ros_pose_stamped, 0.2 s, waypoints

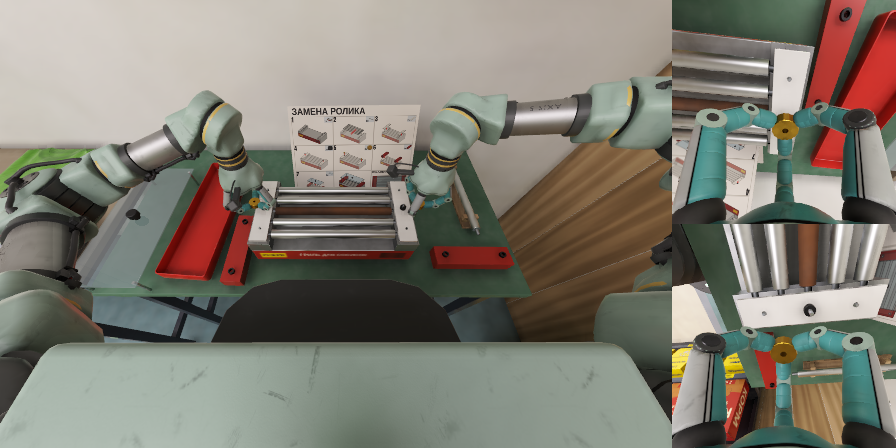R 451 -215 190, 0 0 -100, 81 -59 0, 22, tips 0 -20 132, 17 9 132, -16 9 132. L 454 208 191, 0 -1 -100, -58 81 -1, 22, tips 0 20 132, 15 -9 131, -17 -9 132. Base. Head 0 57. Camera 97 0 659, 54 0 -84, 0 -100 0
right_pose: {position: {x: 0.4510, y: -0.2150, z: 0.1898}, orientation: {x: 0.891, y: 0.455, z: 0.000, w: 0.001}}
right_gripper: {position: 0.0217}
right_thumb: {thumb_x: 0.0000, thumb_y: -0.0195, thumb_z: 0.1321}
right_index: {index_x: 0.0167, index_y: 0.0088, index_z: 0.1315}
right_middle: {middle_x: -0.0159, middle_y: 0.0087, middle_z: 0.1315}
left_pose: {position: {x: 0.4536, y: 0.2077, z: 0.1907}, orientation: {x: -0.305, y: 0.952, z: -0.003, w: 0.000}}
left_gripper: {position: 0.0218}
left_thumb: {thumb_x: 0.0000, thumb_y: 0.0199, thumb_z: 0.1316}
left_index: {index_x: 0.0154, index_y: -0.0087, index_z: 0.1315}
left_middle: {middle_x: -0.0171, middle_y: -0.0087, middle_z: 0.1324}
base: {forward: 0.0000, left: 0.0000, turn_left: 0.000}
head: {pan: -0.001, tilt: 0.999}

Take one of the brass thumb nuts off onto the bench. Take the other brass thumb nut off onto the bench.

right_pose: {position: {x: 0.4209, y: -0.2260, z: 0.1896}, orientation: {x: 0.982, y: 0.188, z: -0.005, w: -0.001}}
right_gripper: {position: 0.0070}
right_thumb: {thumb_x: 0.0000, thumb_y: -0.0124, thumb_z: 0.1286}
right_index: {index_x: 0.0061, index_y: 0.0026, index_z: 0.1237}
right_middle: {middle_x: -0.0065, middle_y: 0.0042, middle_z: 0.1262}
left_pose: {position: {x: 0.4095, y: 0.2036, z: 0.1915}, orientation: {x: -0.105, y: 0.994, z: -0.003, w: -0.001}}
left_gripper: {position: 0.0073}
left_thumb: {thumb_x: 0.0000, thumb_y: 0.0135, thumb_z: 0.1280}
left_index: {index_x: 0.0071, index_y: -0.0040, index_z: 0.1264}
left_middle: {middle_x: -0.0064, middle_y: -0.0021, middle_z: 0.1260}
base: {forward: 0.0001, left: -0.0002, turn_left: 0.000}
head: {pan: -0.002, tilt: 0.998}
